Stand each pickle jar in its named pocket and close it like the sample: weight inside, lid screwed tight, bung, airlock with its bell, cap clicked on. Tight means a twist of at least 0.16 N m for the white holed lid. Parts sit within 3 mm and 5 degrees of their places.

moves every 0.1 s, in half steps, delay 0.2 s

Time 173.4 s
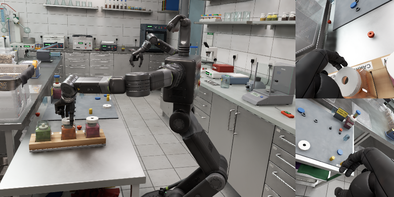C515 R482568742500600500400500505030t515525625i524569626m506569625r490540566l479539560e571554768 L410611552500600499563499423073t515497625i524409626m507410626r490460566l479461560e493553507

L499498502501416502500
L499500502500416500500
L498498501500414500500
Re501500502 L498498501500408500500e467484516
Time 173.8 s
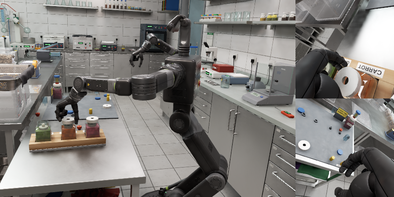C515 R482568742500600500400500505030t515525625i524569626m506569625r490540566l479539560e571554768 L410611553500600500595500469073t515497625i524409626m507410626r490460566l479461560e500555504

L498498501498400501500
L498498501498394501500e433470539
L498500501499390498500
L498498501499390498500e416468561
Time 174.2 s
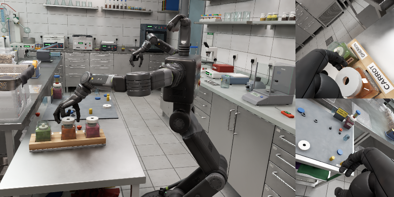C515 R482568742500600500400500505030t515525625i524569626m506569625r490540566l479539560e571554768 L410611553500600500595500532073t515497625i524409626m507410626r490460566l479461560e494552507

L500498500498392499500
L500498500498418499500
L501498502498456499500
L502498499
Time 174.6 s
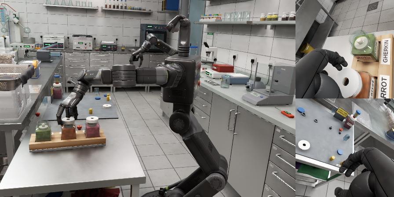C515 R482568742500600500400500505030t515525625i524569626m506569625r490540566l479539560e571555768 L410611553499600501557500582073t515497625i524409626m507410626r490460566l479461560e479547518

hold
hold
hold
Li500499500
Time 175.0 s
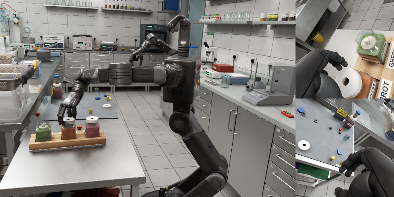C515 R482568742500600500400500505030t515525625i524569626m506569625r490540566l479539560e571555768 L410611553500600500540500592073t515497625i524409626m507410626r490460566l479461560e475546522

Lt500495500i500504500m500506500
Lt500489500i500510500m500511500
Lt500489500i500510500m500512500
Lt500490500i500510500m500512500
Lt500501500i500503500m500501499
Lt501482498i499507499m500509497r500499499l500500499
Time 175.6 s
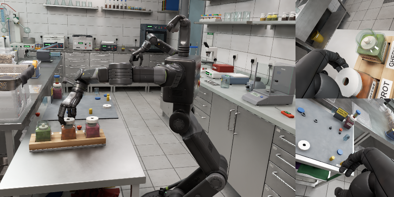C515 R482568742500600500400500505030t515525625i524569626m506569625r490540566l479539560e571555768 L410611553500600500540500592056t515489625i524418626m507419626r490460566l479461560e475546522

Lt503464491i498515497m499517494r500500497l500500497
Lt504453485i498521496m499523493l501500497
L500498500500526500500i498521496r500500497
L499498498502568499500t504454484i498525495m500526492r500500497l501499498
L501500498502598499500r500500497l501500498e575516437
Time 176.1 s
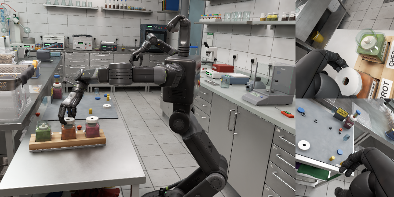C515 R482568742500600500400500505030t515525625i524569626m506569625r490540566l479539560e571555768 L410611553500600500540500592051t515486624i524420625m506421625r490460563l479461557e475546522

L501500498501612502500r500500497l500500498
L502500499501612502500r500500497l500500498
L502500499500610500500
L502500499500604500500r500499498l500499498
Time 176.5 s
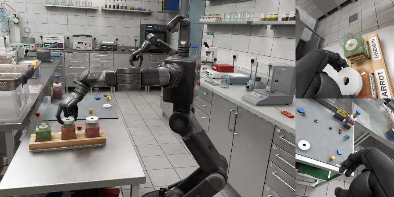C515 R482568742500600500400500505030t515525625i524569626m506569625r490540566l479539560e571555768 L410611553500600500583500556051t515486625i525421626m507421625r490460560l479460555e486549512

L502500501500594500500
L502500501502588499500t504455485i497524495m499525492l500499498
L501500502502584499500r499499499
L500500500502582499500
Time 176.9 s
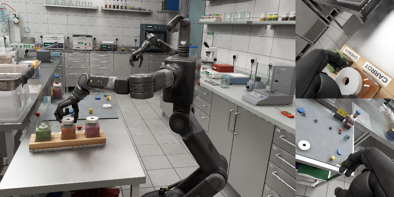C515 R482568742500600500400500505030t515525625i524569626m506569625r490540566l479539560e571555768 L410611553500600499600500496051t515486625i525420626m507421625r490460558l479460553e498554505

L502500499502582499500
L502500499502584499500t504457486i497523495m499524493r500498499l500499500
L502500499500588500500
L502500499499594498500
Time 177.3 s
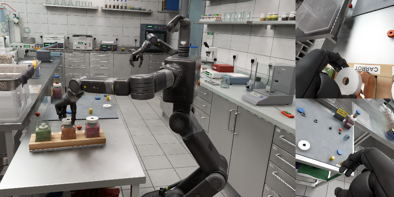C515 R482568742500600500400500505030t515525625i524569626m506569625r490540566l479539560e571555768 L410611553500600500578500437051t515486625i525420626m507421625r490459557l478459551e498554505

L502500499499604498500t505456485i497524495m500525492e420488547
L502500499501610498500
L502500499499614498500
L504500501499592498500t502455484e421496568
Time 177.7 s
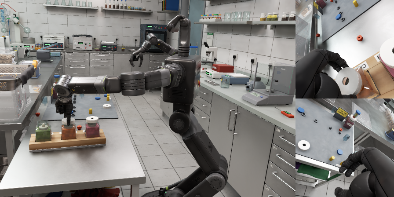C515 R482568742500600500400500505030t515525625i524569626m506569625r490540566l479539560e571555768 L410611553499600499526500403051t516486625i524420626m506421626r490457556l478458551e487552512

L504500501499550498500
Lt495454483i499525494
L509500495499506498500t491453483
Lt489454483
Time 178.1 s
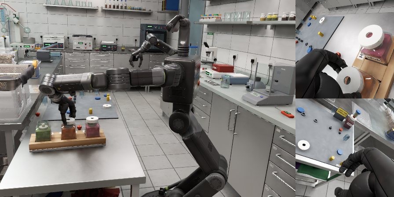C515 R482568742500600500400500505030t515525625i524569626m506569625r490540566l479539560e571555768 L409611553500600501468500405050t526486624i522420626m505423625r490457556l478458551e473552523

hold
Lt492464490i500520497m501517495
L508500498500502500500t496487499i500507500m501506499
L508500498500500500500t500501500i500499500m500499500
Lt500501500i500499500
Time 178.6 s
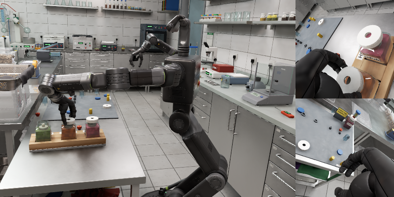C515 R482568742500600500400500505030t515525625i524569626m506569625r490540566l479539560e571555768 L409611553500600501468501405050t525486624i522419625m505423625r490457556l478458551e472552524

L505500496t500501500i500498500m500498500
Lt500502500i500498500m501498500
Lt498505500i500495500m501496500r500501501l500501501
Lt494509500i501490500m502490500r500500503l500500503
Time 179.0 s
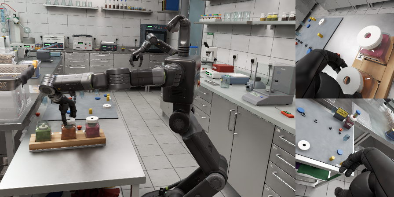C515 R482568742500600500400500505030t515525625i524569626m506569625r490540566l479539560e571555768 L409611553500600501468501405055t526489624i522417626m504420626r490457556l478458551e473552523

L502496499t492510500i501488500m502485499r500501504l500501504
L502486501t493506500i501493500m501491500r500503505l501503504
L502474501i501499500m500498500r500503504l501502505
L501454502t497500500i501503500m500502500r500502504
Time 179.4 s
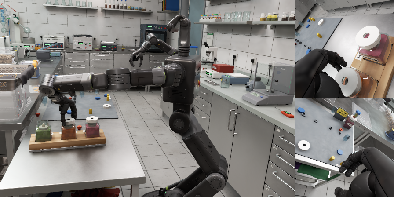C515 R482568742500600500400500505030t515525625i524569626m506569625r490540566l479539560e571555768 L410611553500600501468501405074t520497625i523407626m506409626r490458559l478459554e473552523

L500442500r500500502
L500454500r500500502l500500501
hold
Lr500499502
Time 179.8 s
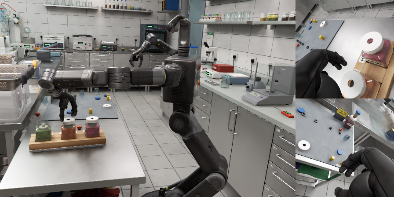C515 R482568742500600500400500505030t515525625i524569626m506569625r490540566l479539560e571555768 L410605553500600501468501405078t516499625i524407626m506407625r490461564l479461558e473550523

Ll501500501
hold
L503498516500494500500t500501500m500499500
L507496544500486500500
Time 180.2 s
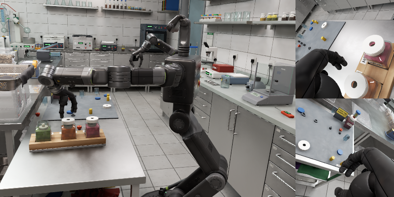C515 R482568742500600500400500505030t515525625i524569626m506569625r490540566l479539560e571555768 L410601553500600501468501405077t515499625i524407626m506407625r490460566l479461560e473549523

L510494574500474500500e518492484
L513494596501468502500e518488484
Re502494501 L514496609501462502500
L516498612500460500500
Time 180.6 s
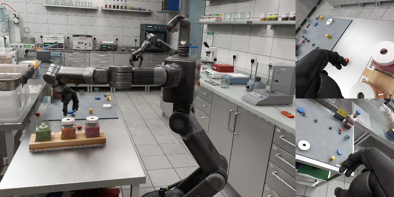C515 R482568742500600500400500505030t515525625i524569626m506569625r490540566l479539560e571555768 L411601562500600500479500402078t515500625i524407626m506406625r490460566l479461560e475548521

L514500613500460500500
L513504611502460499500
L514506613502460501500
L514510615501460502500
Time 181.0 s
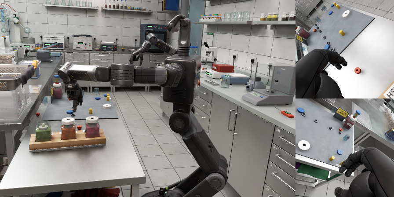C515 R482568742500600500400500505030t515525625i524569626m506569625r490540566l479539560e571554768 L414601584500600500506500400078t515500625i524407626m506406625r490460566l479461560e477546520

L514512613501462502500e469476537
L514512613501462502500e463466549
L513514611500462500500e460454560
L513518611500462500500e455464570
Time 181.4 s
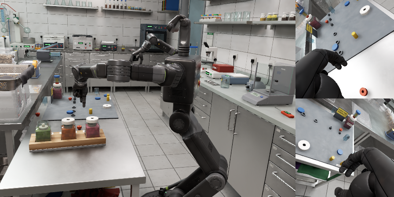C515 R482568742500600500400500505030t515525625i524569626m506569625r490540566l479539560e571554768 L416603607500600500532500405078t515500625i524407626m506406625r490460566l479461560e473543524

L515522610502460501500e453474579
L515524610502460501500e452482590
L514526609500460500500e453484600
L512528607500462500500e454496610
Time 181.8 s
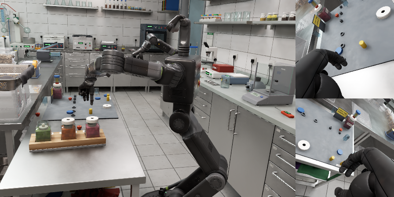C515 R482568742500600500400500505030t515525625i524569626m506569625r490540566l479539560e571554768 L419607629500600500556500417078t515500625i524407626m506406625r490460566l479461560e464536538

L512530607502462501500e459508613
L513532605502462501500e466516615
L513532605501462502500e472526621
L513534605500462500500e481530629
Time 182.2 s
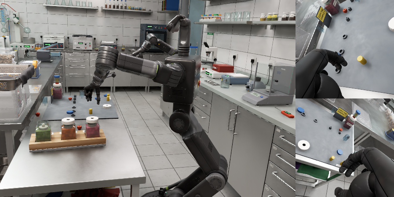C515 R482568742500600500400500505030t515525625i524569626m506569625r490540566l479539560e571554768 L422614650500600499575500434078t515500625i524407626m506406625r490460566l479461560e456535559

L513534596502464499500e490532618
L512530580502470501500e499528605
L508520554501478502500
L506508525
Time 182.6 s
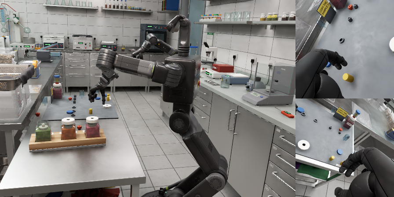C515 R482568742500600500400500505030t515525625i524569626m506569625r490540566l479539560e571554768 L424620668501600499587499452078t515500625i524407626m506406625r490460566l479461560e452540583

hold
hold
hold
hold
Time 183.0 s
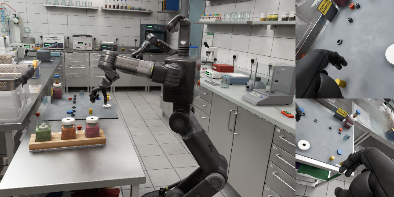C515 R482568742500600500400500505030t515525625i524569626m506569625r490540566l479539560e571554768 L425623676500600499592500460078t515500625i524407626m506406625r490460566l479461560e452543593

hold
L501498498
L501498496
hold
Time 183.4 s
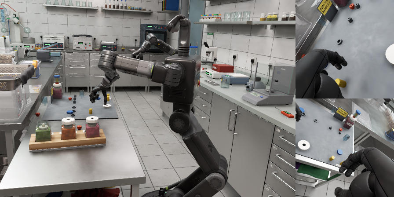C515 R482568742500600500400500505030t515525625i524569626m506569625r490540566l479539560e571554768 L425623676500600500592500460078t515500625i524407626m506406625r490460566l479461560e452543592

hold
hold
B500499499
B503495489
B506488472
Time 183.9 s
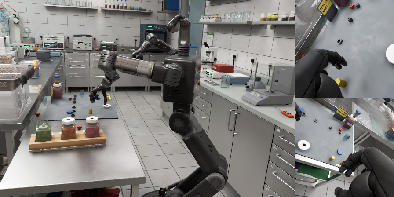C515 R482568742500600500400500505030t515525625i524569626m506569625r490540566l479539560e571554768 L425623676500600500592500460078t515500625i524407626m506406625r490460566l479461560e452543592

B509481456
B511478450
B510479454
B507486469
